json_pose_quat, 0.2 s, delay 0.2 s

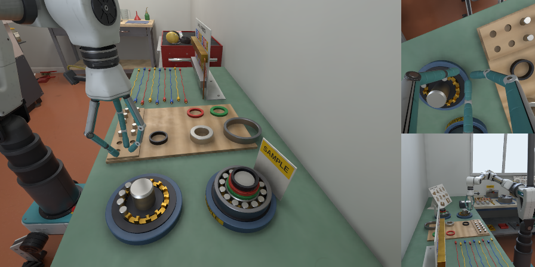R 496 -221 959, 0 -1 -100, 69 72 0, 20, tips 0 -26 199, 9 6 199, -10 6 200. Base. Camera 657 -576 1270, 5 80 -60, 100 -4 3
{"arm": {"position": [0.496, -0.221, 0.959], "rotation": [0.002, 0.373, 0.928, -0.002], "gripper": 0.020, "thumb": [0.000, -0.026, 0.199], "index": [0.009, 0.006, 0.199], "middle": [-0.010, 0.006, 0.200]}, "base": [0.000, 0.000, 0.000]}

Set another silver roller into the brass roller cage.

{"arm": {"position": [0.475, -0.108, 0.956], "rotation": [-0.001, 0.337, 0.942, 0.001], "gripper": 0.019, "index": [0.010, 0.006, 0.199], "middle": [-0.009, 0.005, 0.200]}}
